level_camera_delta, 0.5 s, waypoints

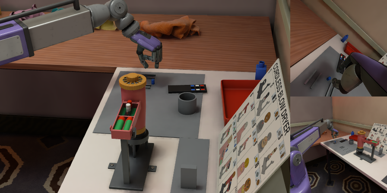R -4 721 1504, 0 100 0, 99 0 -16, 6, tips 15 30 122, 16 66 123, 7 36 86, -8 32 79, -18 33 70. Base. Camera 795, -2 49 87, 100 4 0

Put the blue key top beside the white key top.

R500523499500500500499t500500500i500500500m500500500r500500500l501500500 B500500500
